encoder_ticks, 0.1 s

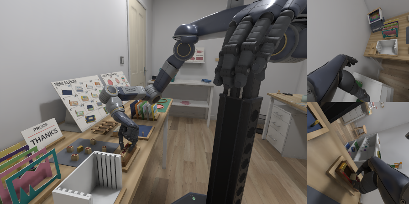R joints 48 37 -65 80 79 -91 -126, 451 -113 49, 35 35 -87, -70 71 0, 8, tips 15 30 124, 16 61 126, 7 45 63, -10 43 56, -22 42 51. L joints 74 90 -52 123 83 -97 46, 395 262 359, 0 0 -100, -100 0 0, 96, tips 15 12 123, 21 -106 124, 4 -106 125, -13 -107 122, -28 -104 102. Torso joints 634. Base. Camera 666 400 384, -53 -81 -26, -84 55 2
2589,2465,1311,2954,2946,1015,613,8,15,30,124,16,61,126,7,45,63,-10,43,56,-22,42,51,2890,3067,1454,3453,2990,945,2566,96,15,12,123,21,-106,124,4,-106,125,-13,-107,122,-28,-104,102,634,0,0,2048

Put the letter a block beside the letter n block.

2589,2465,1311,2955,2946,1015,613,0,14,30,124,16,60,126,7,45,63,-11,44,55,-22,42,51,2890,3067,1454,3453,2990,944,2567,96,15,12,123,21,-106,124,4,-106,125,-13,-107,122,-28,-104,102,634,0,0,2048
